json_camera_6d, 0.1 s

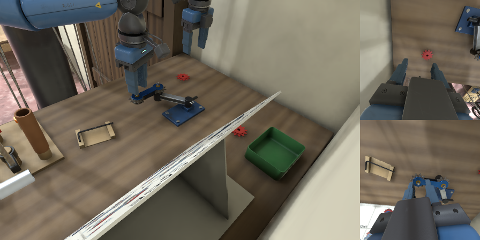R -116 -94 620, -7 73 68, 44 -59 68, 30. L 49 -249 773, -7 73 68, -73 43 -54, 62. Base. Camera 1276, 6 -73 -68
{"right": {"position": [-0.116, -0.094, 0.620], "rotation": [-0.893, -0.346, 0.286, 0.444, -0.589, 0.675], "gripper": 0.030}, "left": {"position": [0.049, -0.249, 0.773], "rotation": [0.685, 0.528, -0.502, -0.725, 0.430, -0.538], "gripper": 0.062}, "base": [0.000, 0.000, 0.000]}

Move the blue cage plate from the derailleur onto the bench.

{"right": {"position": [-0.110, -0.097, 0.625], "rotation": [-0.615, -0.566, 0.549, 0.786, -0.383, 0.486], "gripper": 0.030}, "left": {"position": [0.049, -0.250, 0.773], "rotation": [0.685, 0.528, -0.502, -0.725, 0.430, -0.538], "gripper": 0.062}, "base": [0.000, 0.000, 0.000]}
